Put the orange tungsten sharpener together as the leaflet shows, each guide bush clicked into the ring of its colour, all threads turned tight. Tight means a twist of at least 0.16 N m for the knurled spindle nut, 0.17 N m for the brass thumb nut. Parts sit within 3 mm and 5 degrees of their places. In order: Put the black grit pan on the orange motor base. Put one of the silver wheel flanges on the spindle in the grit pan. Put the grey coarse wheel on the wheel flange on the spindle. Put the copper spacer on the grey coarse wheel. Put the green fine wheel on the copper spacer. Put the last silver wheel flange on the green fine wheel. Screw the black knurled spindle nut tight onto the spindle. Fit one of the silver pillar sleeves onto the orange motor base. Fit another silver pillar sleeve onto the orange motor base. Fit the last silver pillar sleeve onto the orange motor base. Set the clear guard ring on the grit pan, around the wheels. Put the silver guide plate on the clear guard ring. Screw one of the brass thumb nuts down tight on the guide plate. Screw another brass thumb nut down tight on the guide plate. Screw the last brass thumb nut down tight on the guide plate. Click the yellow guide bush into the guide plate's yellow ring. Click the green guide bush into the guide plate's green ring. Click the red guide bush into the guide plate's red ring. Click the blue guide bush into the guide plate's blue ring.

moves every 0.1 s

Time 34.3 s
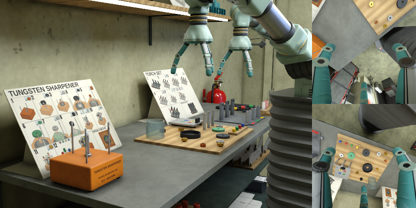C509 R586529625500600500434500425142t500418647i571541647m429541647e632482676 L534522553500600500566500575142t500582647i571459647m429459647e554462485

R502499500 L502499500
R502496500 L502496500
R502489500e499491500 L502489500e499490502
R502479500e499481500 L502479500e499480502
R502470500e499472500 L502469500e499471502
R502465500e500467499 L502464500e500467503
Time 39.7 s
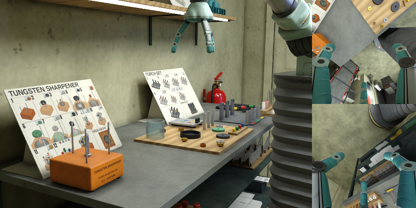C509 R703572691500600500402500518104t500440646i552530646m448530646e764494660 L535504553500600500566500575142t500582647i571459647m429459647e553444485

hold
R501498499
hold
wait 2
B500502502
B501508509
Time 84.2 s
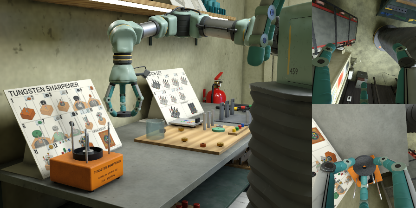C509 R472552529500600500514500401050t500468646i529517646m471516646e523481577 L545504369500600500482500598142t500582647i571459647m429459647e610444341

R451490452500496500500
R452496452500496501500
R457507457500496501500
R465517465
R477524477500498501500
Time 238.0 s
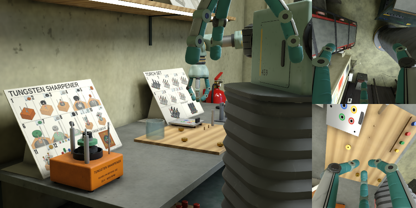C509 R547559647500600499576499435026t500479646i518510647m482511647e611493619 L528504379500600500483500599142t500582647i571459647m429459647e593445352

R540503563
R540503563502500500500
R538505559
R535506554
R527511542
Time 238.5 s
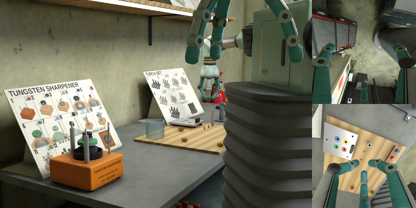C509 R563561672500600499576500435026t500479646i518510647m482511647e609493620 L528504379500600500484500599142t500582647i571459647m429459647e593445351

R519517528
R511518515
R505512506
hold
hold
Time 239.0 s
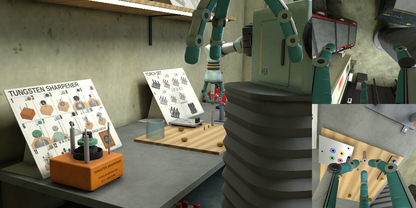C509 R567567680500600500576500435026t500479646i518510647m482511647e605496622 L528504379500600500484500599142t500582647i571459647m429459647e593445351

hold
hold
hold
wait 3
R501498497
hold
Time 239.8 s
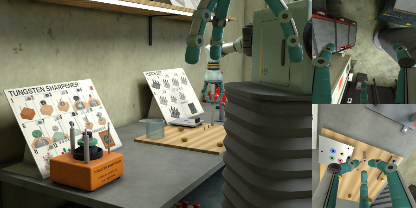C509 R567567680500600500576500435026t500479646i518510647m482511647e605496622 L528504379500600500484500599142t500582647i571459647m429459647e593445351

hold
R501498498500501500500
hold
hold
R502499499500500500500
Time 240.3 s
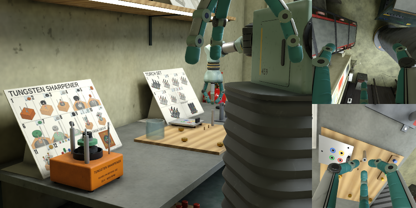C509 R567567679500600500575500434026t500479646i518510647m482511647e605496621 L528504379500600500483500599142t500582647i571459647m429459647e593445351

R502501499e501505501
R503510499
R503519498
R503529499
R502534499
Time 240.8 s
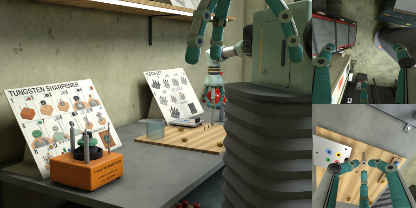C509 R568574679500600500575500434026t500479646i518510647m482511647e605500621 L528504379500600500483500599142t500582647i571459647m429459647e593445351

R501536499
R500533499
R501525499
R501516499
hold
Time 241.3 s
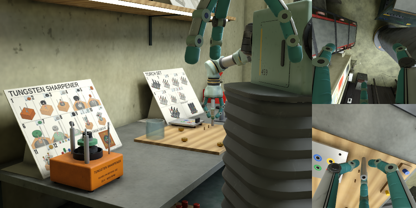C509 R568585679500600500575500434026t500479646i518510647m482511647e603506622 L528504379500600500483500599142t500582647i571459647m429459647e593445351

R501502499
hold
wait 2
Rt500505500i495497500m505497500
hold
Ri495497499
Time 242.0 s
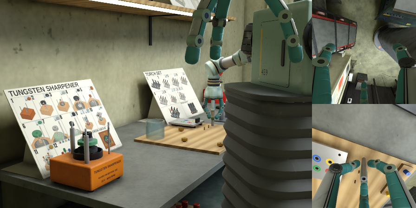C509 R568586679500600500575500434019t500482646i515509647m485509647e603507622 L528504379500600500484500599142t500582647i571459647m429459647e593445351

Rt500505500i494497499m505497499
Ri495497500m505497500
Rt500505500
Rt500501500i498499499m502499499
Rt500504498i494496496m506496496
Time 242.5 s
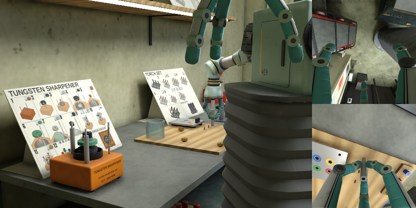C509 R568586679500600500575500434010t500486647i511506648m489507648e603507622 L528504379500600500484500599142t500582647i571459647m429459647e593445351

Rt500507496i491495494m509494494
hold
R501497500m508495495
R501490499t500506497e502499500
R501483499
